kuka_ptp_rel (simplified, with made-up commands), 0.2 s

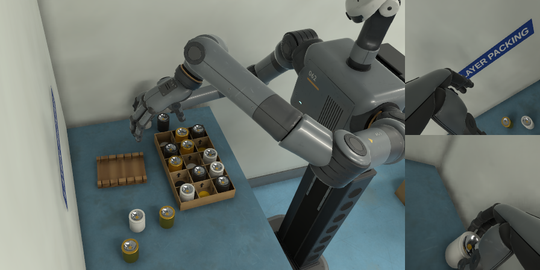R joints -1 34 -2 85 -1 -66 68, 500 -541 66, 0 -1 -100, 51 -86 1, 48, tips 17 13 124, 26 77 125, 6 78 125, -13 40 67. L joints 101 42 -64 74 -107 87 -127, 620 -19 534, 0 0 -100, -100 0 0, 96, tips 17 13 122, 29 -106 123, 6 -107 125, -18 -107 121. Torso joints 785. Base. Camera 841 611 1186, -34 -61 -71, -91 39 9

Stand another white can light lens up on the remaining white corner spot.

R: GRIP(32.0)
R: SET_thumb({thumb_x 1.0, thumb_y 14.3, thumb_z -1.9})
R: SET_index({index_x -0.4, index_y -4.9, index_z -0.9})
R: SET_middle({middle_x 0.0, middle_y -3.8, middle_z -1.6})
R: SET_ring({ring_x 0.2, ring_y 0.1, ring_z -2.4})
